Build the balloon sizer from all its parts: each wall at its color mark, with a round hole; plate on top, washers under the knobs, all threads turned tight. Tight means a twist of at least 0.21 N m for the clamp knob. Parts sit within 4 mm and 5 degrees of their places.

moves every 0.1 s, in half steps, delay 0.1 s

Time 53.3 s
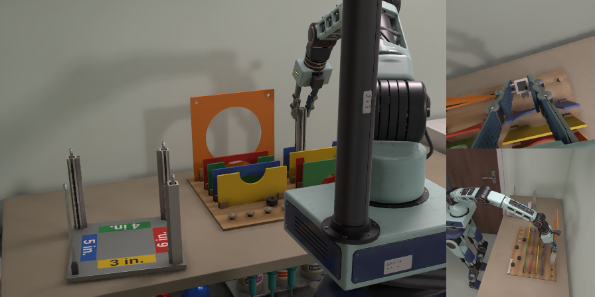C520 R555628686487589543595500530029e578538573

R487406482500494500500e510452476
R470406461500484500500e515438465
R454414439500474500500
R441422426500466500500
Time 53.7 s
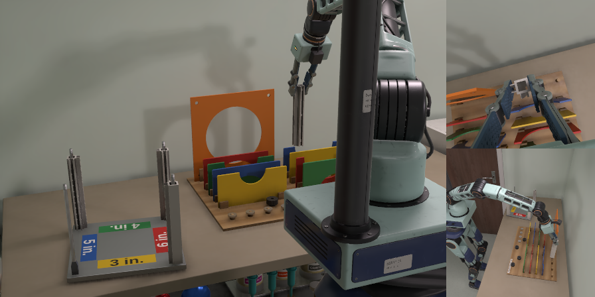C520 R552609682484589543594499535029e579527567

R436432419498462499500
R433442415497456501500
R428448411497452501500
R429454409499450502500
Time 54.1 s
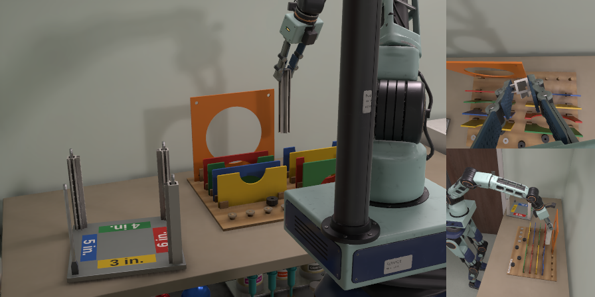C520 R538593665473589537580499559029e582513556

R428460406499448502500
R428462406497446501500
R427466405498446499500e513488484
R425470404500444500500
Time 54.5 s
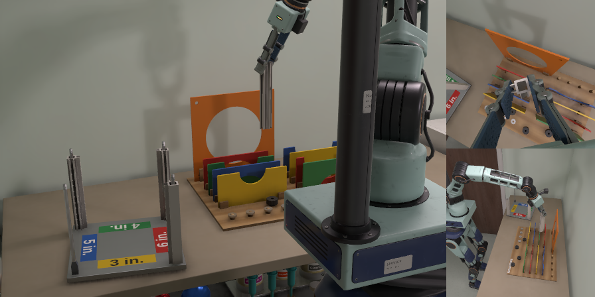C520 R523584645461589525553499585029e585506548

R426472403499442502500
R426474403497444501500
R425476404497444501500
R425478404497442501500
